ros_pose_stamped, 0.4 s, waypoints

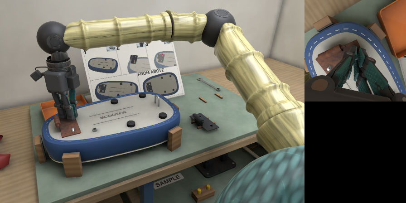R 731 -108 135, 0 1 -100, 41 -91 -1, 6. Camera 113 211 521, 57 -67 -47, -76 -65 0
pose: {position: {x: 0.7308, y: -0.1078, z: 0.1349}, orientation: {x: -0.977, y: -0.212, z: -0.003, w: 0.004}}
gripper: {position: 0.0059}

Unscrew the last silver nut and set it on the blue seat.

pose: {position: {x: 0.7306, y: -0.1100, z: 0.1443}, orientation: {x: -1.000, y: -0.013, z: -0.003, w: 0.004}}
gripper: {position: 0.0214}
